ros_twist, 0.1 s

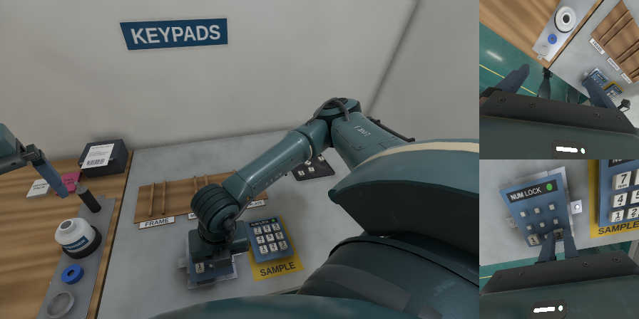R 279 -148 46, 1 0 -100, -43 -90 0, 17. L 451 95 273, 0 0 -100, 0 -100 0, 110. Base. Head -39 42. Camera 93 -52 541, 58 -46 -67, -62 -78 0

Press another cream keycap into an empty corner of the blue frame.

right_twist: {linear: {x: 0.000, y: 0.000, z: 0.050}, angular: {x: -0.01, y: -0.03, z: 0.02}}
right_gripper: {position: 0.032}
left_twist: {linear: {x: 0.000, y: 0.000, z: 0.000}, angular: {x: 0.00, y: 0.00, z: 0.00}}
left_gripper: {position: 0.110}
cmd_vel: {linear: {x: 0.000, y: 0.000}, angular: {z: 0.00}}
head: {pan: 0.00, tilt: 0.00}
